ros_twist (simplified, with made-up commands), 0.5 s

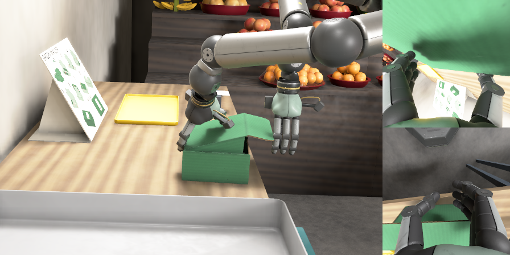R 419 81 861, 1 0 -100, 2 100 0, 25, tips 0 -22 145, 23 21 147, 0 20 147, -23 21 147. L 642 60 886, 4 -67 -74, 64 58 -50, 122, tips 0 71 144, 23 -68 146, 0 -68 147, -23 -68 147. Base. Camera 635 1555 1309, 2 -96 -27, -100 -3 4

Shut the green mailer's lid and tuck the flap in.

right_twist: {linear: {x: 0.090, y: -0.001, z: 0.045}, angular: {x: 0.00, y: 0.00, z: 0.00}}
right_gripper: {position: 0.025}
right_thumb: {thumb_x: 0.000, thumb_y: 0.000, thumb_z: 0.000}
right_index: {index_x: 0.000, index_y: 0.000, index_z: 0.000}
right_middle: {middle_x: 0.000, middle_y: 0.000, middle_z: 0.000}
right_ring: {ring_x: 0.000, ring_y: -0.002, ring_z: -0.002}
left_twist: {linear: {x: 0.035, y: -0.015, z: 0.014}, angular: {x: -0.01, y: 0.41, z: 0.45}}
left_gripper: {position: 0.118}
left_thumb: {thumb_x: 0.000, thumb_y: -0.003, thumb_z: 0.001}
left_index: {index_x: 0.000, index_y: 0.000, index_z: 0.000}
left_middle: {middle_x: 0.000, middle_y: 0.000, middle_z: 0.000}
left_ring: {ring_x: 0.000, ring_y: 0.000, ring_z: 0.000}
cmd_vel: {linear: {x: 0.000, y: 0.000}, angular: {z: 0.000}}
